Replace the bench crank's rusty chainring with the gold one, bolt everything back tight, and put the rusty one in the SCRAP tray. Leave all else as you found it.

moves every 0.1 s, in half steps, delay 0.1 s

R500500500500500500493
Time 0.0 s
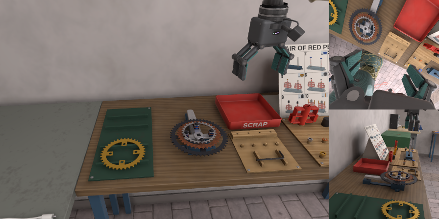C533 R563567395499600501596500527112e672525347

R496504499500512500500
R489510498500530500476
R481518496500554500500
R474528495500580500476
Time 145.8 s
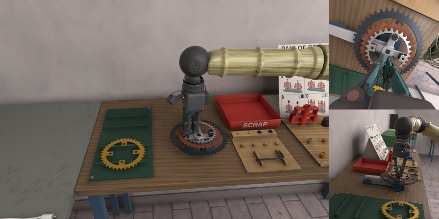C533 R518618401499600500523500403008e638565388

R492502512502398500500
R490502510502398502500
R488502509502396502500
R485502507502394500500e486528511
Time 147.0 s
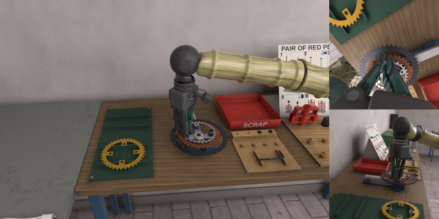C533 R512618403499600500560500580008e631581394

hold
R498502502500500500510
R498500502502504500507
R500498502502516502500
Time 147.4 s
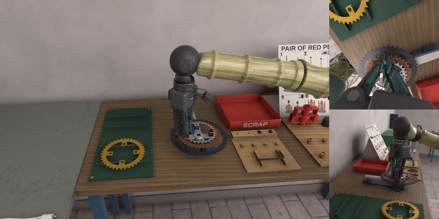C533 R512618403499600500558500581012e630582394

R505498503500550502500
R509496506500584500500e511486496
R510498508500600500500e513486495
R511500506498604500500
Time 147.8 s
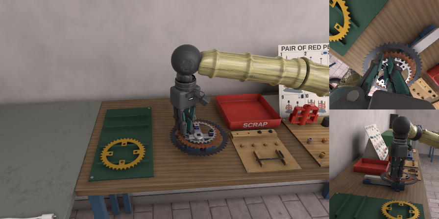C533 R513617404499600501588500547015e632579393

R513500501498604500500
R512498499500604500500
R512500498500604500500e516478490
R513500495500604500500e516480490
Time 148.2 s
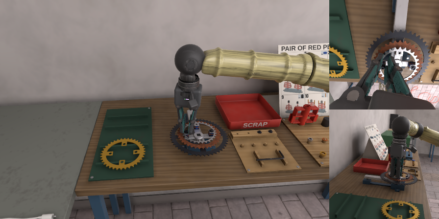C533 R516617404499600501596501471015e635574391

R510500492500602500500e514478491
R508498488500602500500e510474490
R506498489500600500500e510474490
R504500489500598500500e508476490
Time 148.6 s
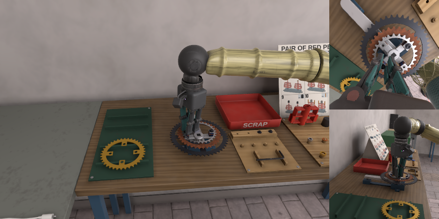C533 R518617402499600501548501412015e637569389

R502500489500600500500
R499500486500600500500
R497500486500602502500
R496500489500604500500
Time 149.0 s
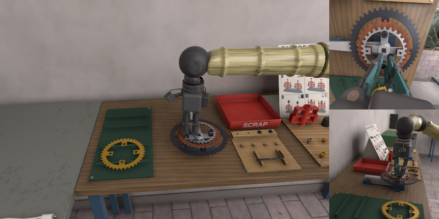C533 R518618400499600501475501403015e638563387

R494500489498604500500e493468487
R490500490500602500500e489470488
R488500492500602500500e487466486
R487498495500604500500e486464484
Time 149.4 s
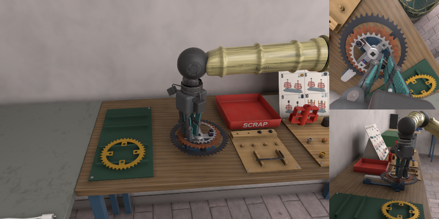C533 R517618397499600501414500449015e637555384

R487498497500604500500
R487500499500604502500
R486500501500606502500
R487498505500608500500
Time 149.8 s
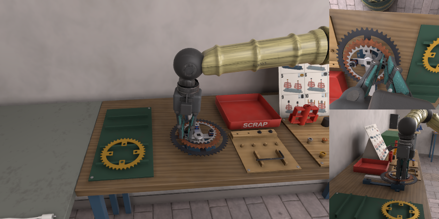C533 R514618397499600501403498526015e633547380

R487500507498608500500e477462480
R490500508500608500500e479464480
R493500508500580500500
R497500503500536500485
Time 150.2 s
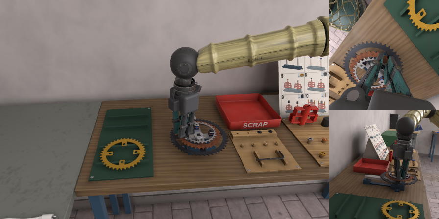C533 R511618399499600501450499587015e628538375

R500502500500506500500
R500502500500492500500
R503502497500464500500
R507502492500422500500
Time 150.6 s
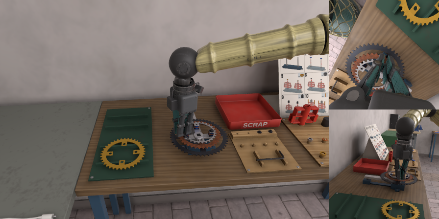C533 R511618398499600501453499588009e627536374

R510502492500396500500
R511502494500390500500
R512502498500390500500e526548525
R513502501500390500500e526550525
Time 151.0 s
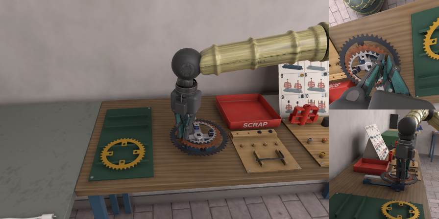C533 R513618396499600501406499533009e631543378

R513502503500392500500e523548522
R511502506500394500500
R510502510500394500500
R509502512500394500500
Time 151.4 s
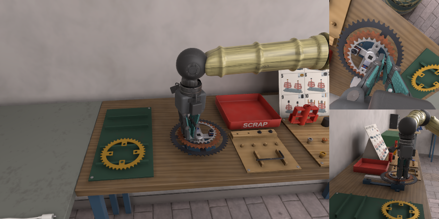C533 R517618397499600501410500456009e636553382

R507502513500394500500
R505502515500394502500e510542516
R501502516500396502500e508542517
R499502516502398502500e501540516
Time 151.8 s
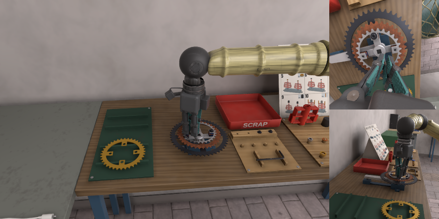C533 R519618399499600500468500405009e638560386

R497502515502400502500
R495502515502400502500
R491502514502398500500
R488502513502398500500
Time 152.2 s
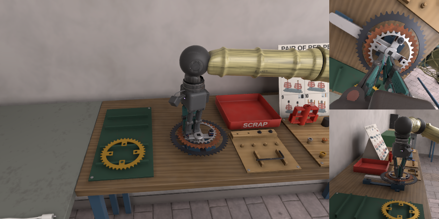C533 R519618402499600500541501409009e638567388

R488502511502398502500e490532512
R486502509500396502500e488534513
R485502505500394502500e486530511
R484502503502394502500e488530511
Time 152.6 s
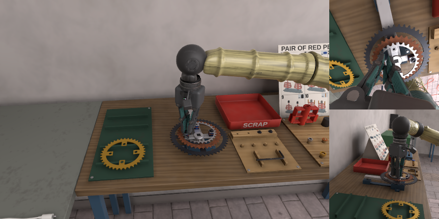C533 R516618404499600500593500463009e636573391

R484502499502394502500
R485502497500394502500
R487502495500394500500
R488500492500394500500e490528508
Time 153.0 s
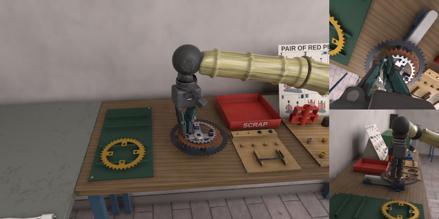C533 R513618404499600501592500540009e633578393

R490500492500404500500
R495500495500442502500
hold
hold
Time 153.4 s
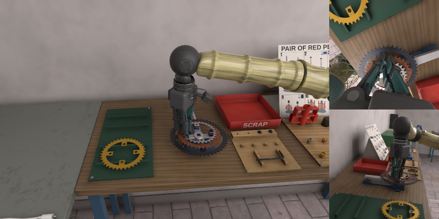C533 R512617403499600501557500582009e630582394

R500502500500500500510
R500500500500506500506
R502498502500518500500
R505496505500550500500
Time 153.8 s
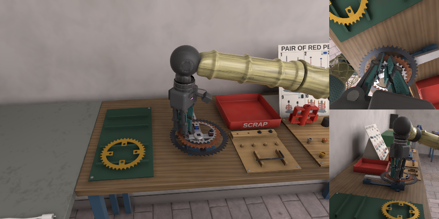C533 R512618403499600501560500580015e631582394

R508496507500584500500
R509498506498600500500e511482494
R511500504498604500500e513482493
R513500503500604500500e515482493
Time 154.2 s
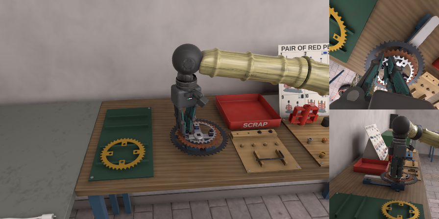C533 R514617404499600501596501529015e632578393

R512498499500604500500
R511500496500604500500
R511500496500604500500
R510500492500602500500e514478491
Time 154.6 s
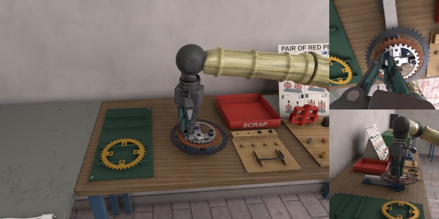C533 R516617404499600501588501453015e635573391

R508500490498600500500e512480491
R508500488498600500500e510476490
R504498489500600500500e508474490
R501498487500600500500e506472489
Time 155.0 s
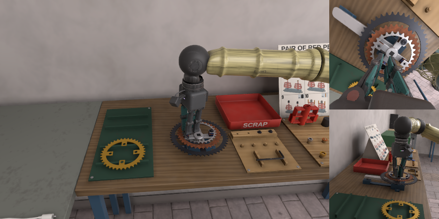C533 R518617402499600501531501405015e638568389

R499500486500600500500e503468487
R497500486500598500500e499468488
R496500489500600500500e498468488
R494500489500602500500e495466487
